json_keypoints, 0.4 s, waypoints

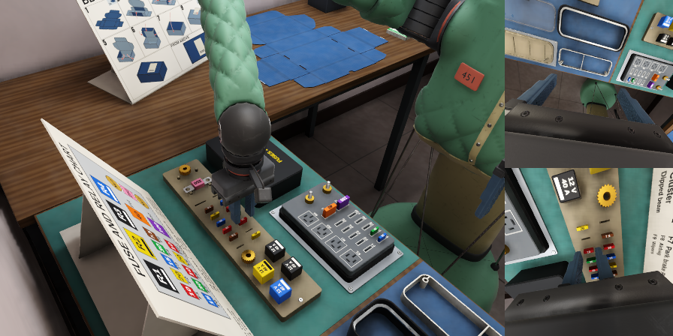R 752 -118 49, -1 0 -100, 100 -2 -1, 24. L 615 283 278, 0 0 -100, 0 -100 0, 110. Camera 1098 324 686, -47 -57 -68, -79 61 3
{"right": {"points": [752.4, -117.7, 169.1, 729.9, -117.4, 49.2, 773.5, -118.4, 49.0]}, "left": {"points": [615.4, 282.8, 398.5, 615.3, 217.9, 278.5, 615.1, 347.9, 278.5]}}

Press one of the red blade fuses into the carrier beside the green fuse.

{"right": {"points": [751.7, -117.0, 153.2, 729.5, -116.8, 33.2, 773.1, -117.9, 33.1]}, "left": {"points": [615.4, 282.9, 398.6, 615.1, 217.9, 278.6, 615.0, 347.9, 278.6]}}
